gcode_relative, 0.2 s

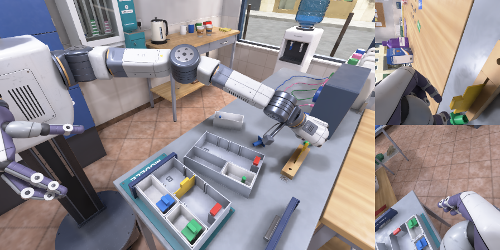R 433 44 1171, 39 73 -56, 67 -65 -36, 96, tips 15 -12 123, 21 106 124, 4 106 125, -13 107 122, -28 104 102. L 719 670 977, -2 70 -72, -100 1 5, 7, tips 15 -31 124, 16 -63 125, 7 -43 74, -10 -40 66, -21 -39 59. Base. Camera 744 38 1424, -55 56 -62, 71 70 -1

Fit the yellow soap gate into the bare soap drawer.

T2 G91 G1 X0.4 Y0.4 Z-0.6 A0.0 B0.0 C0.4 S7.4
